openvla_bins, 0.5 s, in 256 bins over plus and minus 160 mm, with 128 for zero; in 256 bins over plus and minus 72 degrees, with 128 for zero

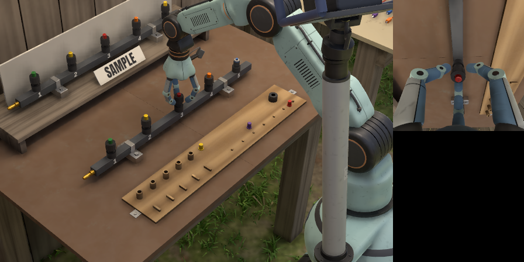R -53 -103 1974, -2 76 65, 29 63 -73, 35, tips 0 -26 147, 23 13 146, -22 13 147. Base. Camera 2109, 2 -76 -65

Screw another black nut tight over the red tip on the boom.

128 128 128 129 104 108 63 128 128 128 128 128 128 128 128 128 128 128 128
